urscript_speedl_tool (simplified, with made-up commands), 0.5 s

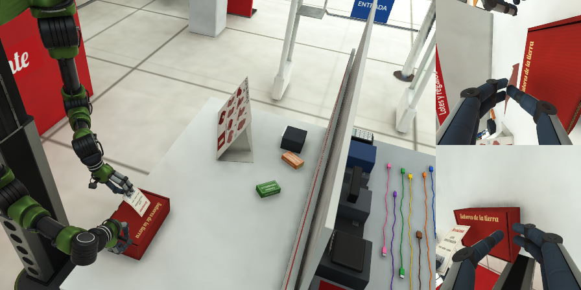R -268 1099 755, 20 90 39, -29 44 -85, 14, tips 0 -16 146, 12 15 146, -12 15 146. L -285 1050 937, 79 53 -30, -50 85 19, 0, tips 0 5 144, 12 -8 146, -12 -8 145. Base. Camera 1261, 4 65 76, 100 -6 0

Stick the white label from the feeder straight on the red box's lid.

right: speedl(in_tool([-0.001, -0.001, 0.000, 0.00, 0.00, 0.00]), a=5)
right: rq_move(227)
right: set_thumb([0.000, 0.000, 0.000])
right: set_index([0.000, 0.000, 0.000])
right: set_middle([0.000, 0.000, 0.000])
left: speedl(in_tool([-0.001, 0.000, 0.000, 0.00, 0.00, 0.00]), a=5)
left: rq_move(255)
left: set_thumb([0.000, 0.000, 0.000])
left: set_index([0.000, 0.000, 0.000])
left: set_middle([0.000, 0.000, 0.000])
set_base([-0.043, -0.049, 0.006])
